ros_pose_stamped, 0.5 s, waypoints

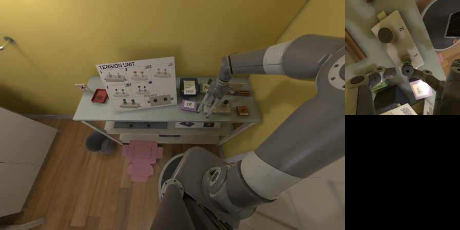R 483 206 67, -1 0 -100, -100 3 1, 34, tips 0 -27 158, 30 123 159, 0 30 162, -30 124 157. Camera -8 190 714, 37 24 -90, 54 -84 0
pose: {position: {x: 0.4833, y: 0.2060, z: 0.0673}, orientation: {x: 0.697, y: -0.717, z: -0.003, w: 0.002}}
gripper: {position: 0.0339}
thumb: {thumb_x: 0.0000, thumb_y: -0.0271, thumb_z: 0.1579}
index: {index_x: 0.0303, index_y: 0.1226, index_z: 0.1590}
middle: {middle_x: 0.0000, middle_y: 0.0302, middle_z: 0.1615}
ring: {ring_x: -0.0303, ring_y: 0.1243, ring_z: 0.1570}

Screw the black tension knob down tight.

pose: {position: {x: 0.4557, y: 0.2192, z: 0.0674}, orientation: {x: 0.696, y: -0.718, z: -0.002, w: 0.001}}
gripper: {position: 0.0243}
thumb: {thumb_x: 0.0000, thumb_y: -0.0269, thumb_z: 0.1579}
index: {index_x: 0.0303, index_y: 0.1256, index_z: 0.1560}
middle: {middle_x: 0.0000, middle_y: 0.0212, middle_z: 0.1586}
ring: {ring_x: -0.0303, ring_y: 0.1242, ring_z: 0.1577}
